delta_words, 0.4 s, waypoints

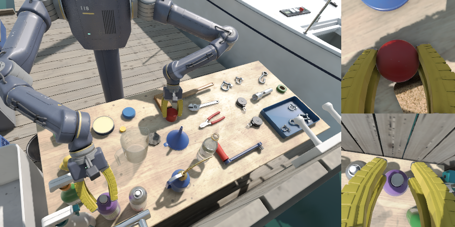R -121 624 122, 35 71 -61, -87 0 -50, 37. L 106 824 598, 7 91 -41, -99 0 -17, 59. Camera 1748, 10 80 59, 99 -12 0

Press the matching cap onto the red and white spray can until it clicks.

R up 70 away 10 tipaway 0 open 15 L up 25 tipaway 0 close 10
